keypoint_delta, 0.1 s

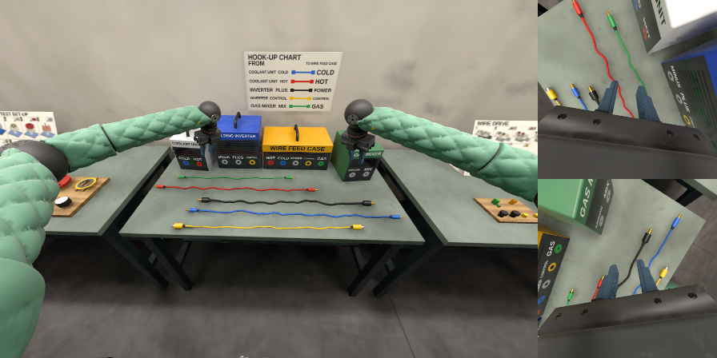R 361 435 630, 29 95 9, 60 -11 -79, 33. L -299 479 753, -29 95 10, 63 12 77, 33. Base. Head 3 40. Camera 1473, 0 65 76, 100 0 0

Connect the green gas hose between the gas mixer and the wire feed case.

R455525524512497504503498497 L473520506484498500494498493
